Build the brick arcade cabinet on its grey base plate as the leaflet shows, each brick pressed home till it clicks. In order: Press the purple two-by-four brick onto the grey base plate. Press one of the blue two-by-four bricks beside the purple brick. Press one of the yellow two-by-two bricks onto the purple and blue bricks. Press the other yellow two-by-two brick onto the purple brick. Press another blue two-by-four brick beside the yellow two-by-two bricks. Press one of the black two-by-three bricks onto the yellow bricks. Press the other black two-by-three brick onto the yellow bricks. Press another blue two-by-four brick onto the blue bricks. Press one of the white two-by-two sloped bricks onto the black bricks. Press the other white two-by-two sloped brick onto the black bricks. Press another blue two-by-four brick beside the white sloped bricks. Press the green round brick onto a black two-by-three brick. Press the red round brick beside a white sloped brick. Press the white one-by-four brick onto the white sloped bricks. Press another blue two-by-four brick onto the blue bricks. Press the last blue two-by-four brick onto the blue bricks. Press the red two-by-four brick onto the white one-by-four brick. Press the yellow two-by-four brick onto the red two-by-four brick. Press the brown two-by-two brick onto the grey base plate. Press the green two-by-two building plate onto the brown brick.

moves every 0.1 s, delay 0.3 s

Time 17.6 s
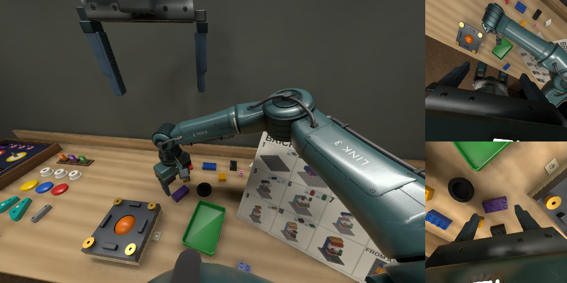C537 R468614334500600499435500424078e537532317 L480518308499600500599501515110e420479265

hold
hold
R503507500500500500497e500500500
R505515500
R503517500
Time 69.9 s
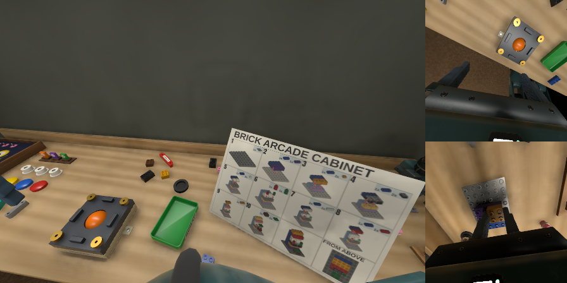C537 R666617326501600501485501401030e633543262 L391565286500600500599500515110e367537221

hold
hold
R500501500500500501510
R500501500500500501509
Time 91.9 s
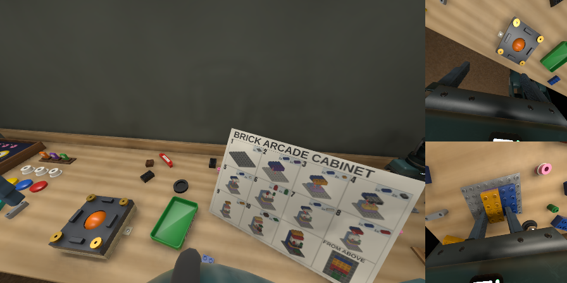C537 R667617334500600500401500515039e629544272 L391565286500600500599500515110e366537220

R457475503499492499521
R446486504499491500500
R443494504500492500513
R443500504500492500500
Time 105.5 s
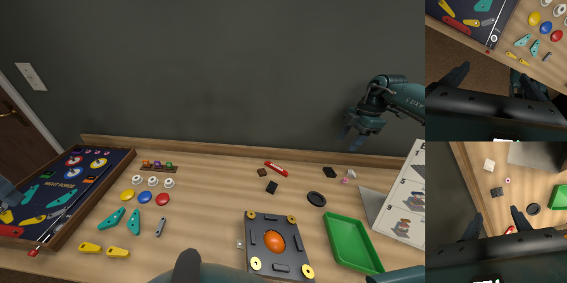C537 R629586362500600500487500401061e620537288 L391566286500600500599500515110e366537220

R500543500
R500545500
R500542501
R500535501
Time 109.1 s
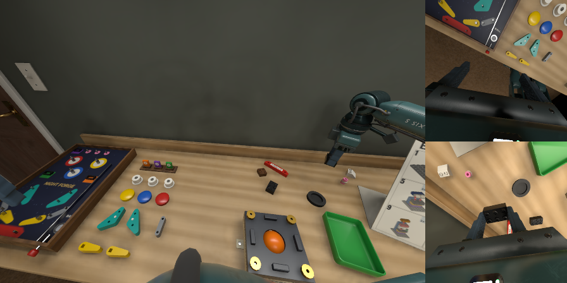C537 R607592347501600500437501422046e627541276 L391566286500600500599500515110e366537220

R458486477499520501500
R458486476500520501500
R459486477500520500500
R458486477499520500500
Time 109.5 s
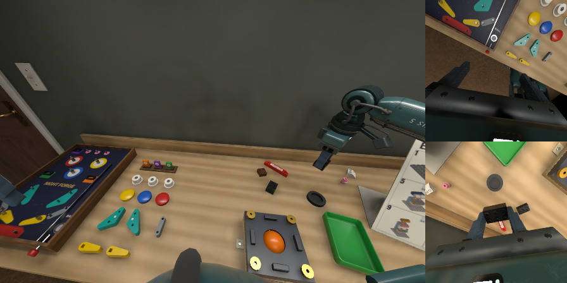C537 R590586337501600500418501443046e628539273 L391565286500600500599500515110e366537220

R458486477499520501500
R459486477500520501500
R459486477500520500500
R459486477500520500500
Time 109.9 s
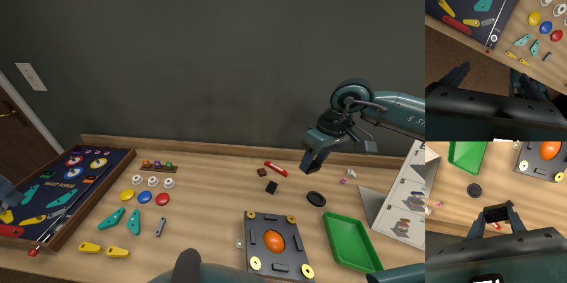C537 R572580327500600500405500469046e627537276 L391566286500600500599500515110e366537220

R460486478500520500500e485484522
R465488480500518501500
R471490483500515501500
R483494490
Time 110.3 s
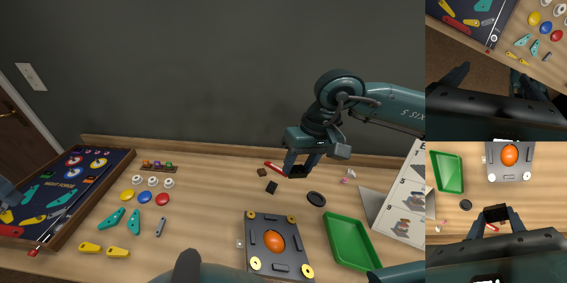C537 R555574317500600500400500497046e622534285 L391566286500600500599500515110e366537220

R494498497499503500500
hold
hold
R500500500
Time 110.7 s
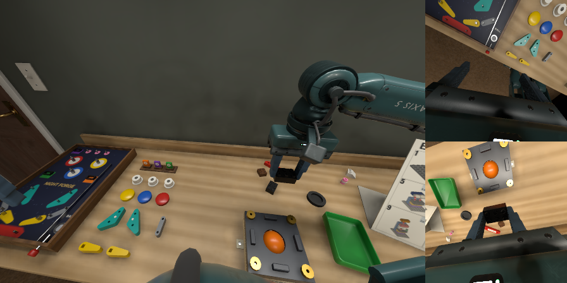C537 R544570312500600501401500514046e616528292 L391566286500600500599500515110e366537220

B500499500
B499497500
B498493500
B498490500
B497487500
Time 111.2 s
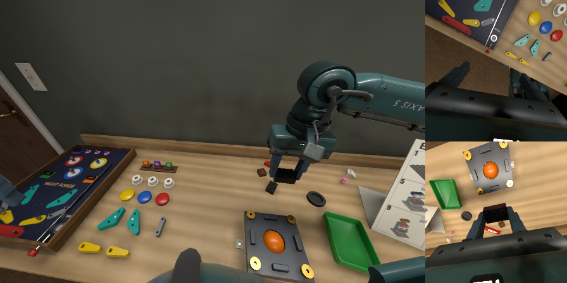C537 R544571312500600500401500515046e615528292 L391566286500600500599500515110e366537220

B496485500
B495483500
B495480500
B495478500
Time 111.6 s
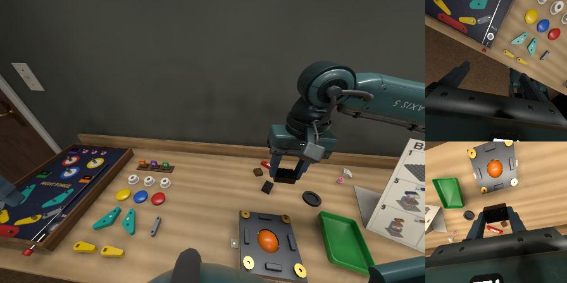C537 R544571312500600500401500515046e615528292 L391566286500600500599500515110e366537220

B494475500
B493473500
B493471500
B493469500
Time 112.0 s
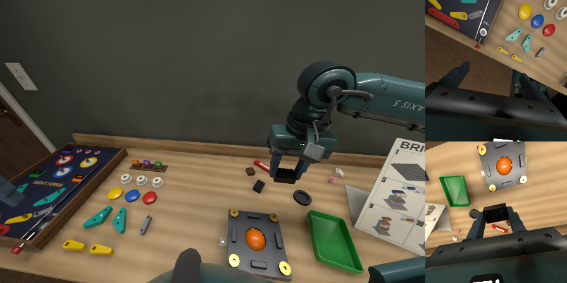C537 R544571312500600500401500515046e614528292 L391566286500600500599500515110e365537220

B492467500
B491466500
B491464500
B491463500
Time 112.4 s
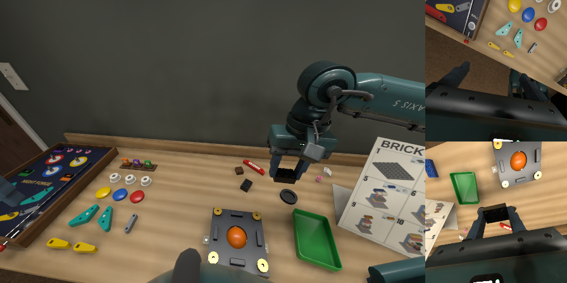C537 R544571312500600500401500515046e614528292 L391566286500600500599500515110e365537220

B491462500
B490461500
B490460500
B490459500
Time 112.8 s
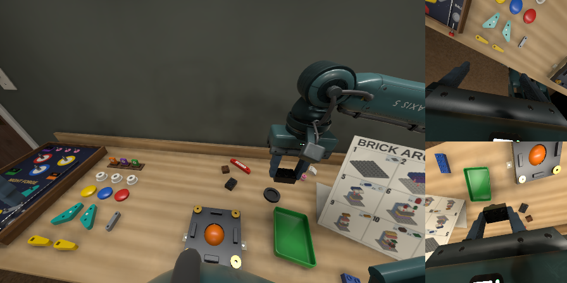C537 R544571312500600500401500515046e613528292 L391566286500600500599500515110e364537220

B490459500
B489459500
B489459500
B490459500
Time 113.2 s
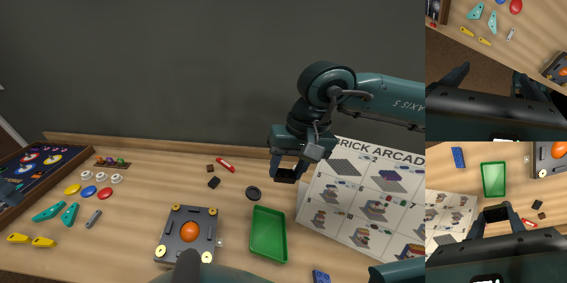C537 R544571312500600500401500515046e613528292 L391566286500600500599500515110e364537221

B490459500
B490460500
B490460500
B491462500
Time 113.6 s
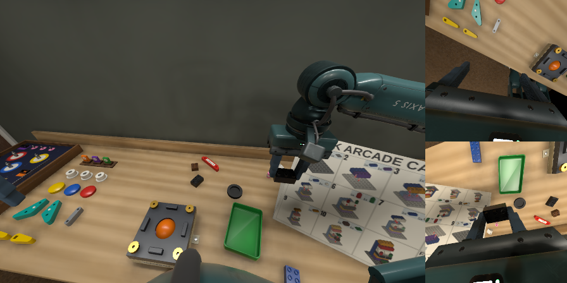C537 R544571312500600500401500515046e613528292 L391566286500600500599500515110e364537221

B491463500
B491464500
B491465500
B492468500
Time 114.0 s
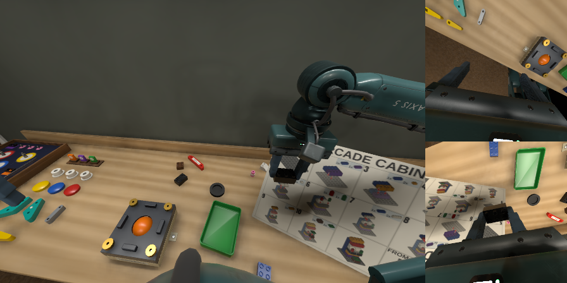C537 R544571312500600500401500515046e613528292 L391566286500600500599500515110e364537221

B493470500
B493471500
B493473500
B494475500
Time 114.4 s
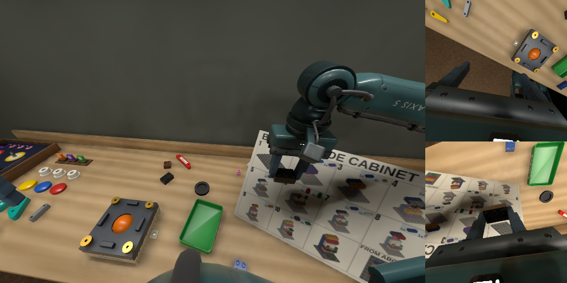C537 R544571312500600500401500515046e613528292 L391566286500600500599500515110e364537221

B494478500
B495480500
B496483500
B497485500
